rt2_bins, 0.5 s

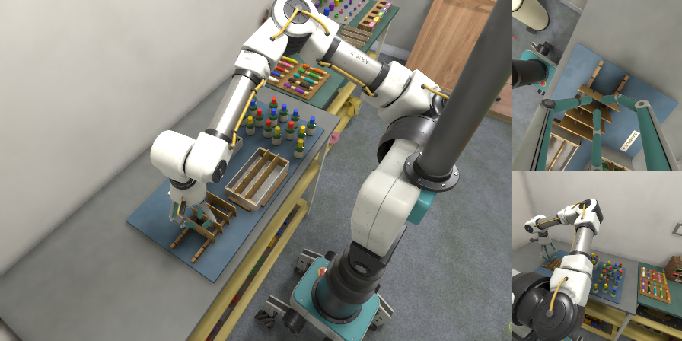R 411 243 913, 0 -1 -100, 100 9 0, 22, tips 0 -17 200, 15 9 200, -15 9 200. Base. Camera 45 449 1666, 38 -47 -80, -78 -62 0

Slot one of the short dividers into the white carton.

0 129 128 128 128 128 128 223 128 128 128 128 128 128 128 128 128 128 128 128
